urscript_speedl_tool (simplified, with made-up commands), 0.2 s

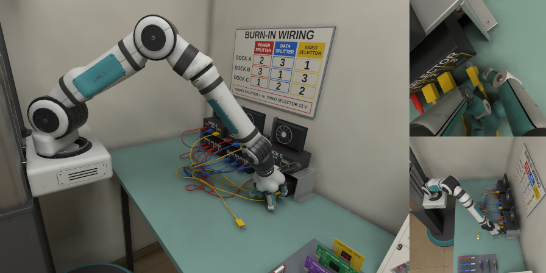R 281 487 711, 45 84 32, -68 55 -49, 39, tips 0 28 100, 11 -2 148, 16 22 108, -16 22 108, -11 -2 147. Base. Camera 1305, 2 36 93, 100 -6 0

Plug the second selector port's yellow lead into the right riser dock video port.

speedl(in_tool([0.000, 0.000, 0.000, 0.00, 0.00, 0.00]), a=5)
rq_move(193)
set_thumb([0.000, 0.000, 0.000])
set_index([-0.001, -0.006, 0.001])
set_middle([0.000, 0.000, 0.000])
set_ring([0.000, 0.000, 0.000])
set_little([0.002, -0.005, 0.000])
set_base([0.000, 0.000, 0.00])
